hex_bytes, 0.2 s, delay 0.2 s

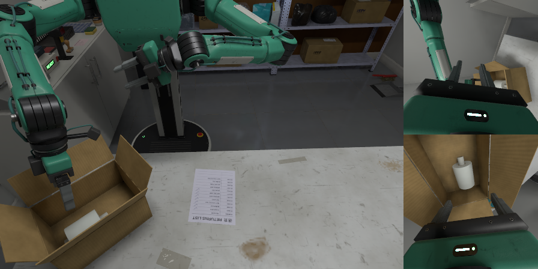R -355 483 316, -9 95 -29, 67 -16 -73, 95. L -229 323 585, -94 33 -5, 33 94 -4, 43. Camera 698, -2 69 73, 100 3 0

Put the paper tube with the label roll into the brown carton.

7C782474380080080022B8008008008008008009C8
